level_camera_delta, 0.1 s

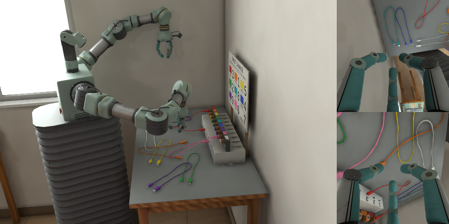R -11 780 1624, -17 95 25, -55 -30 78, 38, tips 0 -30 147, 22 13 147, -22 13 147. L -46 496 2043, 0 100 0, 37 0 -93, 30, tips 0 23 147, 20 -11 147, -20 -11 147. Camera 902, -3 39 92, 100 7 0

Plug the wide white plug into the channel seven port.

R498500504500498500496t500501500i499499500m501500500 L500500500500500500501t500500500i501500500m500500500
